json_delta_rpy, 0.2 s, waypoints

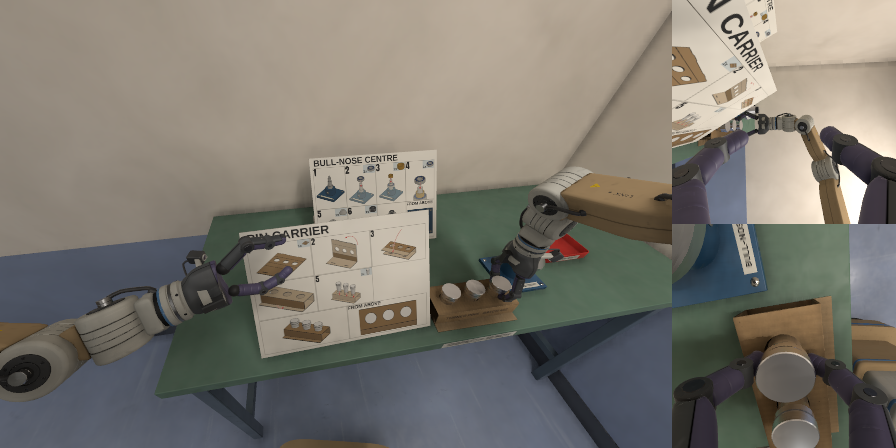R 489 -400 68, 0 0 -100, -100 0 0, 31, tips 0 -23 146, 0 24 146. L 374 112 289, 57 -82 0, 0 0 100, 64, tips 0 40 146, 0 -40 147. Base. Head 3 41. Camera 102 4 611, 75 4 -66, 5 -100 0

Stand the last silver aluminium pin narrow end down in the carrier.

{"right": {"position": {"x": 0.0, "y": 0.7, "z": -4.8}, "rotation": {"roll": 0.0, "pitch": -0.1, "yaw": 0.0}, "grip": 0.13, "thumb": {"thumb_x": 0.0, "thumb_y": 26.3, "thumb_z": -11.6}, "index": {"index_x": 0.0, "index_y": -39.7, "index_z": -19.8}}, "left": {"position": {"x": 0.0, "y": 0.3, "z": -0.1}, "thumb": {"thumb_x": 0.0, "thumb_y": 0.1, "thumb_z": 0.0}, "index": {"index_x": 0.0, "index_y": -0.4, "index_z": 0.0}}}
